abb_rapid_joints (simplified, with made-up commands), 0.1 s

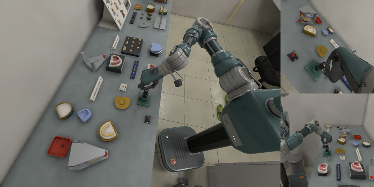R joints 107 86 -99 138 66 -71 56, 423 -249 115, 2 1 -100, 100 1 2, 0, tips 17 38 104, 19 55 106, 6 45 63, -10 43 56, -22 42 51. Torso joints 628. Base. Camera 565 93 693, -16 -47 -87, -98 14 10
MoveAbsJ [107.1,85.8,-98.6,137.9,66.4,-71.2,55.7], v10, fine, tool0;
g_MoveTo 0.0;
Set_thumb [16.9,38.0,104.1];
Set_index [19.0,54.9,105.6];
Set_middle [6.5,45.2,62.6];
Set_ring [-10.0,43.2,55.6];
Set_little [-22.1,42.1,50.7];
Set_torso [628.3];
Set_base [0.0,0.0,0.0];

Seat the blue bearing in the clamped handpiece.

MoveAbsJ [106.8,85.8,-98.8,138.0,66.6,-71.6,55.6], v50, fine, tool0;
g_MoveTo 0.4;
Set_thumb [18.9,46.5,101.6];
Set_index [21.0,46.3,103.1];
Set_middle [6.5,44.5,62.4];
Set_ring [-10.1,43.5,55.4];
Set_little [-21.7,42.2,50.5];
Set_base [0.1,0.0,0.0];
